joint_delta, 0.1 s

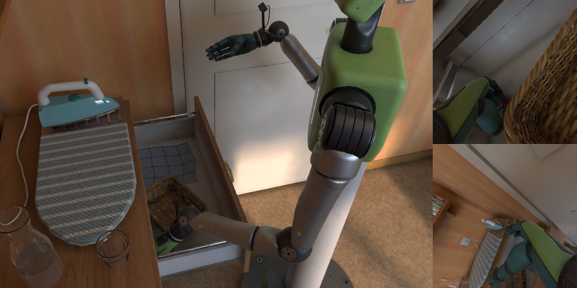R joints -6 24 26 139 59 -67 85, 452 -254 484, 47 87 -13, 81 -49 -31, 96, tips 15 -12 123, 21 106 124, 4 106 125, -13 107 122, -28 104 102. L joints 7 16 -17 77 -15 -55 58, 520 291 5, 1 0 -100, -84 -54 -1, 9, tips 18 -29 107, 18 -63 108, 6 -45 63, -10 -43 56, -22 -42 51. Camera 171 916 1175, 18 -71 -68, -97 -25 0

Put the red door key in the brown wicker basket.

L498503502518506486493491t500496498i501505498m500500500r500500500l500500500
